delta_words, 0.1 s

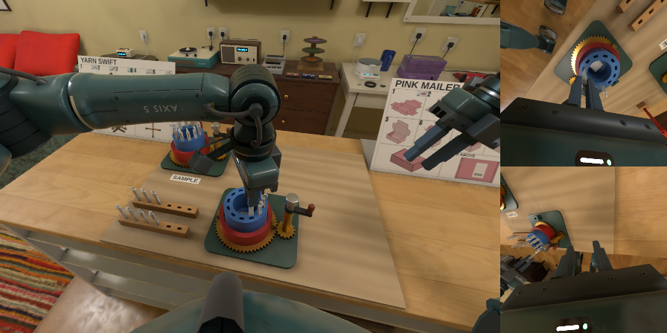R 330 265 308, -39 92 2, 91 38 -15, 34. L 3 323 260, -1 100 2, -31 -2 95, 9. Base. Head -6 43. Camera 510, 0 68 73, 100 0 0

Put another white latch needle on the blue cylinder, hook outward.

R right 0 tipaway 0 L down 9 tipaway 0 close 9 B500500500 E501500
